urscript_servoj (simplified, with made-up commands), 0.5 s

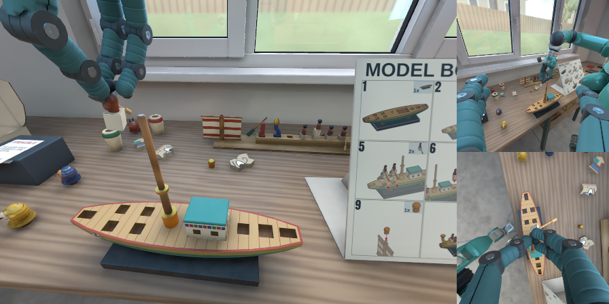R joints 105 43 -75 113 94 -78 125, 390 17 259, 12 16 -98, 84 -54 2, 0, tips 0 -9 146, 12 6 147, -12 9 147. L joints 7 45 63 123 -51 90 -116, 278 354 432, 51 -86 -11, -86 -51 -1, 126, tips 0 75 145, 12 -74 147, -12 -74 147. Torso joints 477. Base. Head -20 33. Camera 192 -30 290, 79 -29 -55, -34 -94 0
right: servoj([1.8325, 0.7485, -1.3097, 1.9641, 1.6323, -1.3598, 2.1901])
right: rq_move(255)
right: set_thumb([0.000, -0.009, 0.146])
right: set_index([0.012, 0.006, 0.147])
right: set_middle([-0.012, 0.009, 0.147])
left: servoj([0.1304, 0.7799, 1.1064, 2.1523, -0.8945, 1.5735, -2.0209])
left: rq_move(0)
left: set_thumb([0.000, 0.075, 0.145])
left: set_index([0.012, -0.074, 0.147])
left: set_middle([-0.012, -0.074, 0.147])
set_torso([0.477])
set_base([0.000, 0.000, 0.0000])
set_head([-0.3485, 0.5766])

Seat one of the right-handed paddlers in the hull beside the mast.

right: servoj([1.7073, 0.6266, -1.4291, 1.7913, 1.5937, -1.2969, 2.3695])
right: set_thumb([0.000, -0.007, 0.145])
right: set_index([0.012, 0.004, 0.146])
right: set_middle([-0.012, 0.007, 0.146])
left: servoj([0.1298, 0.7785, 1.1051, 2.1516, -0.8951, 1.5743, -2.0220])
